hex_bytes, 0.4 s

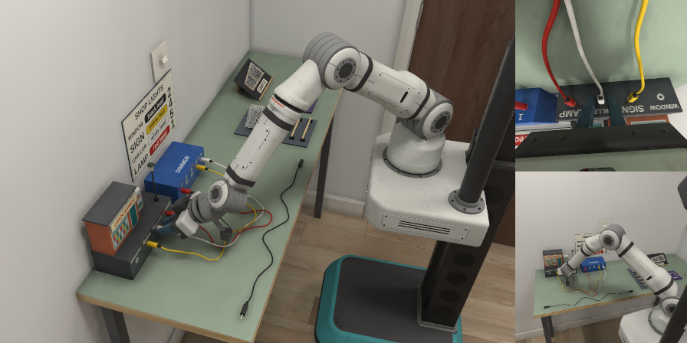R -218 920 896, -72 66 22, -28 0 -96, 22. Camera 971, 1 64 77, 100 -1 0

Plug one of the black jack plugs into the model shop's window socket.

8408815C35F7800643CCF
